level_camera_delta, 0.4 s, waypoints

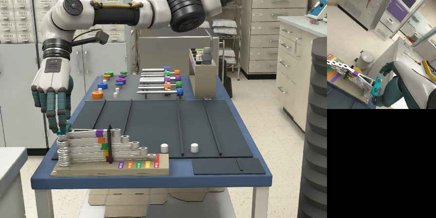R -227 305 874, 1 100 1, 0 1 -100, 67, tips 14 5 124, 23 88 125, 6 88 125, -10 41 61, -22 40 55. Base. Camera 426, 0 31 95, 100 1 0

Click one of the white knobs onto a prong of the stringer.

R500470501500500500499t501501500i500500500m500500500r500498504l500500503 B500500500
